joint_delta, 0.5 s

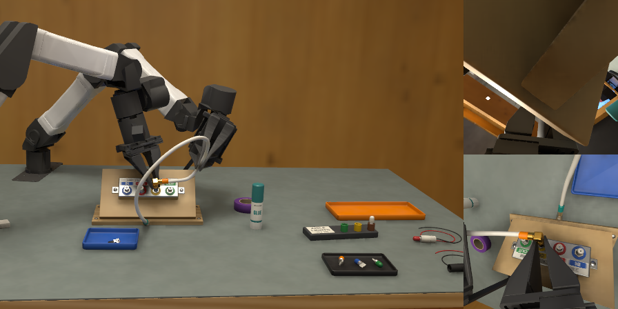R joints 46 35 70 64 105 -70, 433 -36 908, 31 -6 -95, -87 -42 -26, 11. L joints 19 45 81 -25 20 16, 526 -37 949, 1 -100 -7, 89 4 -45, 6. Camera 636 -1193 1255, -4 97 -23, 100 5 5

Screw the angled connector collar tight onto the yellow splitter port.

R503514487506506504490 L496500504496496497499
